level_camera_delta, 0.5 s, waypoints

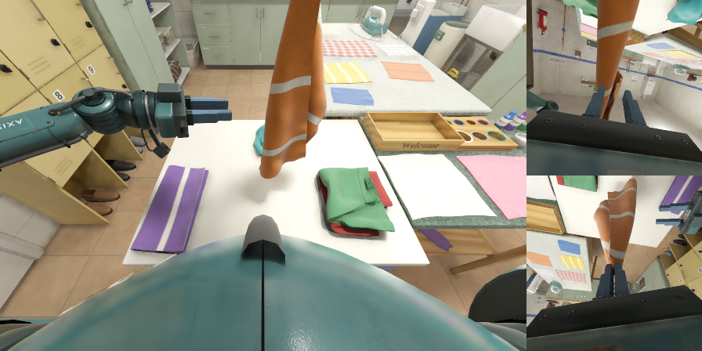R 67 -11 357, -3 89 46, -92 15 -36, 4. L -81 226 352, 95 16 28, -29 0 96, 32. Base. Head 0 52. Camera 1335, 0 78 62, 100 0 0

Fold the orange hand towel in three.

R500498504500520511496 L512492510500489500500 B500499500
